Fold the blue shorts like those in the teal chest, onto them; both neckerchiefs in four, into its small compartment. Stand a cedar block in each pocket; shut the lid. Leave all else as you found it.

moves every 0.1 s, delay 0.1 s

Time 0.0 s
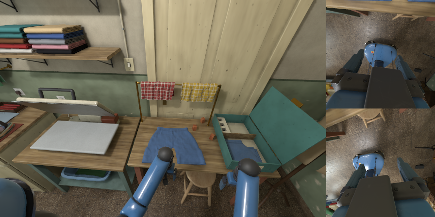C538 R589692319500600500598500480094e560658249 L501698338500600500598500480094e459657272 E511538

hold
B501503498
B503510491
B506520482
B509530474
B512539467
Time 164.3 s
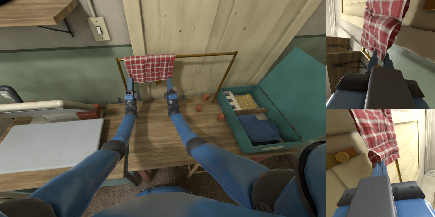C552 R506628410482426564520433428002e536638302 L448627408502425567503567575021e444636297 E494553

hold
hold
hold
hold
hold
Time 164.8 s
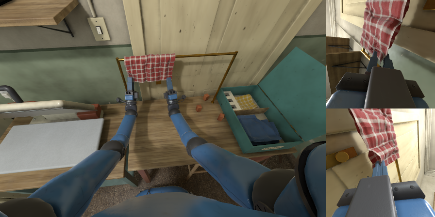C552 R506628410482426564520433428002e536638302 L448627408502425567503567575021e444636297 E494553

hold
hold
L500501500
hold
L500502502
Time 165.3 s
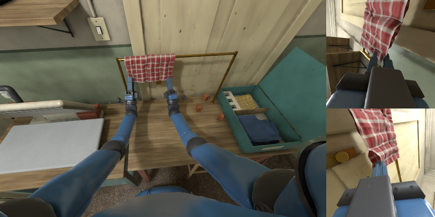C552 R506628410482426564520433428002e536638302 L448627408502425567503567574021e444635297 E494553

L500503503
L500502503
L500503502
L500502502
L500501501
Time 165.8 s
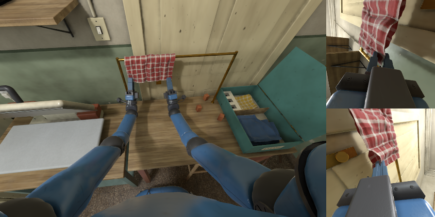C552 R506628410482426564520433428002e536638302 L448629410502425567503567575021e445631302 E494553

L500500501
hold
hold
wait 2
L500500499500500500490
L500500499500500500490
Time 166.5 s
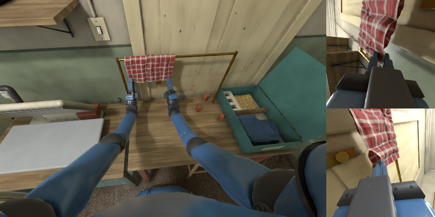C552 R506628410482426564520433428002e536638302 L448629410502425567503567575021e445631303 E494553

L500500500500500500490
L500499500
L500499500500500500494
L500500499500500500495
L500499500500500500495
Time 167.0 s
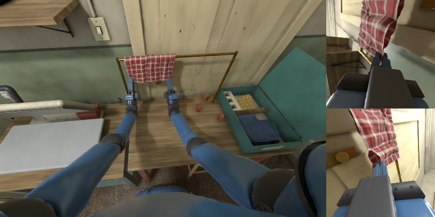C552 R506628410482426564520433428002e536638302 L448629410502426567503567574011e445631303 E494553

hold
hold
L500500499500500500495
hold
hold
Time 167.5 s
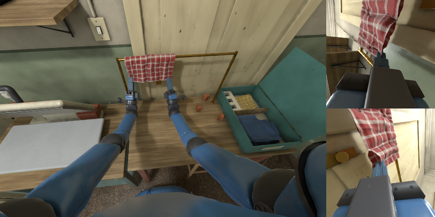C552 R506628410482426564520433428002e536638302 L448629410502426567503567574002e445631302 E494553

hold
hold
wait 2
R500500498 L500500497
R500500496 L501500493
R501500494499500500500 L501500488499500500500
